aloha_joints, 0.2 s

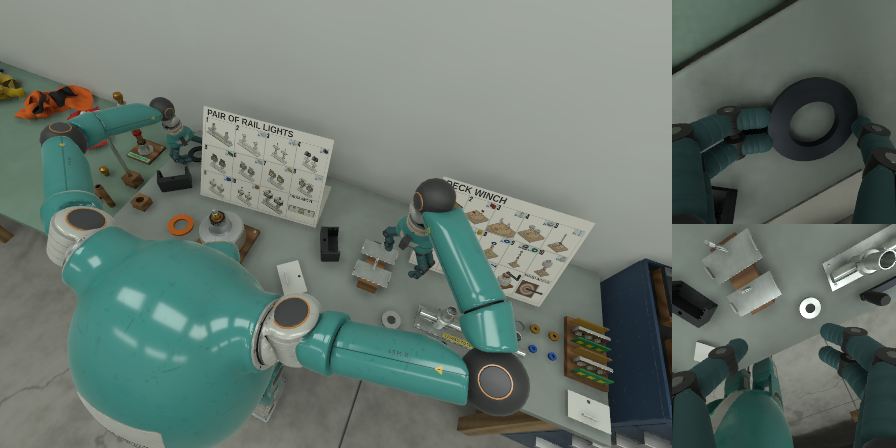R joints 90 113 -58 124 -63 96 -28, 312 -384 262, 1 0 -100, -43 -91 0, 65, tips 0 -42 145, 12 40 146, -12 40 146. L joints 74 73 -74 70 -82 64 -18, 558 440 3, 14 -8 -99, 86 -49 16, 70, tips 0 70 146, 12 -18 130, -12 -16 130. Torso joints 468. Base. Camera -119 -320 954, 54 14 -83, 37 -93 9
[1.284, 1.276, -1.293, 1.225, -1.431, 1.125, -0.319, 0.55, 0.000, 0.070, 0.146, 0.012, -0.018, 0.130, -0.012, -0.016, 0.130, 1.579, 1.966, -1.008, 2.166, -1.106, 1.683, -0.481, 0.51, 0.000, -0.042, 0.145, 0.012, 0.040, 0.146, -0.012, 0.040, 0.146, 0.468, 0.000, 0.000, 0.000]

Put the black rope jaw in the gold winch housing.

[1.289, 1.274, -1.294, 1.221, -1.431, 1.134, -0.319, 0.43, 0.000, 0.060, 0.149, 0.012, -0.013, 0.127, -0.012, -0.013, 0.128, 1.580, 1.966, -1.007, 2.166, -1.106, 1.683, -0.480, 0.52, 0.000, -0.042, 0.145, 0.012, 0.040, 0.146, -0.012, 0.041, 0.146, 0.467, 0.000, 0.000, 0.000]
